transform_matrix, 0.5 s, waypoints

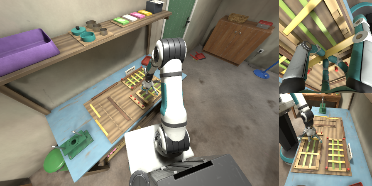R 558 -66 98, -1 0 -100, -47 88 0, 16, tips 0 -16 132, 102 -33 138, 9 13 132, -9 13 132, -101 -33 138. Base. Camera 13 167 881, 56 -16 -81, -27 -96 0
matrix: -0.883 -0.470 -0.006 0.558 -0.470 0.883 0.002 -0.066 0.005 0.004 -1.000 0.098; gripper: 0.016; thumb: 0.000 -0.016 0.132; index: 0.102 -0.033 0.138; middle: 0.009 0.013 0.132; ring: -0.009 0.013 0.132; little: -0.101 -0.033 0.138
base: 0.000 0.000 0.000

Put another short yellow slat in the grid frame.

matrix: -0.882 -0.470 0.001 0.629 -0.470 0.882 -0.001 -0.205 -0.001 -0.002 -1.000 0.076; gripper: 0.013; thumb: 0.000 -0.014 0.131; index: 0.101 -0.033 0.138; middle: 0.009 0.012 0.132
